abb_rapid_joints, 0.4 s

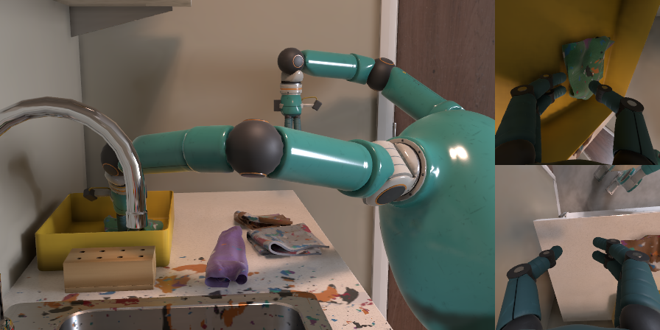R joints 138 52 -83 90 117 -96 -64, 488 -55 148, 0 0 -100, -68 74 0, 45, tips 0 -32 146, 12 31 146, -12 30 146. L joints 71 108 -56 85 -36 54 -62, 553 462 46, 48 -49 -73, 51 -53 68, 34, tips 0 26 146, 12 -25 146, -12 -25 147. Torso joints 394. Base. Camera -451 1310 412, 61 -77 -18, -78 -62 -1
T_ROB_R: MoveAbsJ [137.7,51.6,-82.6,89.8,116.6,-95.6,-63.8], vmax, fine, tool0;
T_ROB_R: g_MoveTo 45.2;
T_ROB_R: Set_thumb [0.0,-31.8,145.6];
T_ROB_R: Set_index [11.5,30.7,146.4];
T_ROB_R: Set_middle [-11.5,30.4,146.4];
T_ROB_L: MoveAbsJ [71.1,107.6,-56.1,85.0,-35.6,54.2,-61.9], vmax, fine, tool0;
T_ROB_L: g_MoveTo 33.6;
T_ROB_L: Set_thumb [0.0,25.9,145.6];
T_ROB_L: Set_index [11.5,-24.5,146.3];
T_ROB_L: Set_middle [-11.5,-25.1,146.8];
Set_torso [393.8];
Set_base [0.0,0.0,0.0];

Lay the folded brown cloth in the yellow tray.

T_ROB_R: g_MoveTo 45.0;
T_ROB_R: Set_thumb [0.0,-31.9,145.5];
T_ROB_R: Set_index [11.5,30.8,146.3];
T_ROB_R: Set_middle [-11.5,30.5,146.3];
T_ROB_L: MoveAbsJ [72.0,109.4,-54.7,83.8,-34.8,58.2,-61.9], vmax, fine, tool0;
T_ROB_L: g_MoveTo 39.5;
T_ROB_L: Set_thumb [0.0,30.0,145.6];
T_ROB_L: Set_index [11.5,-28.6,146.3];
T_ROB_L: Set_middle [-11.5,-29.1,146.8];
